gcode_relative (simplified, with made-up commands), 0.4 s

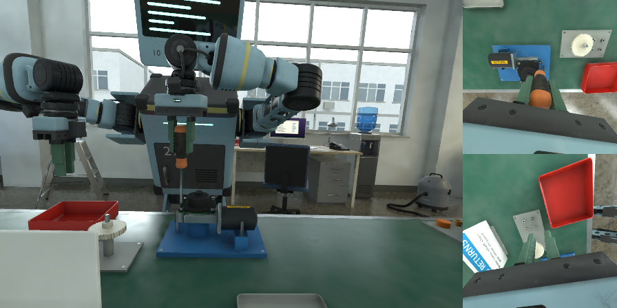R 441 -250 187, 1 0 -100, -100 2 -1, 19. L 441 20 248, -1 0 -100, -24 -97 0, 29. Base. Camera 995 107 318, -99 6 -15, 5 100 4

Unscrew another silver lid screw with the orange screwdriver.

T2 G91 G1 X1.4 Y0.1 Z0.1 A-0.3 B-0.5 C50.1 S0.4
